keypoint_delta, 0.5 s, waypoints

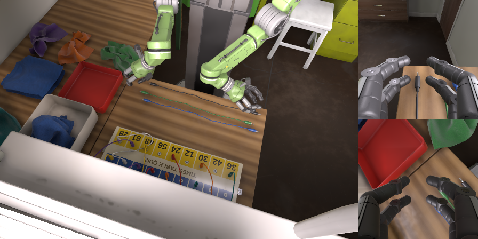R -178 822 649, -49 85 17, 76 33 56, 25, tips 18 -21 147, 18 21 146, -18 21 147, -18 -21 146. L 352 866 555, 84 47 -27, -31 0 -95, 25, tips 18 21 146, 18 -21 147, -18 -21 147, -18 21 147. Base. Camera 942, 2 88 48, 100 -2 0

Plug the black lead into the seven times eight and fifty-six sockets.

R500500500497499498503501503t500499500i500499501m500500500r500500500 L500535501506500523491500475t500492498i500513497m500513497r500487497 B500500500
